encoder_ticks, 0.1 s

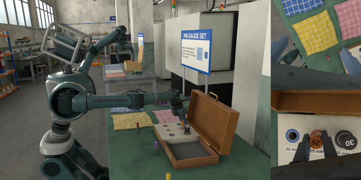R joints 86 2 -98 40 -95 62 -155, 683 -31 88, 36 11 -92, 26 -96 -1, 24. L joints 154 52 -115 94 -63 115 -88, 381 325 454, 12 17 -98, 82 -57 0, 110. Torso joints 367. Base. Camera 225 -1194 634, 14 96 -26, 99 -15 -5
3032,2071,936,2502,964,2749,289,24,3797,2637,743,3123,1329,3359,1051,110,367,0,0,2048

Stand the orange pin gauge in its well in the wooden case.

3025,2069,934,2497,962,2742,288,0,3798,2638,743,3124,1330,3359,1052,110,367,0,0,2048
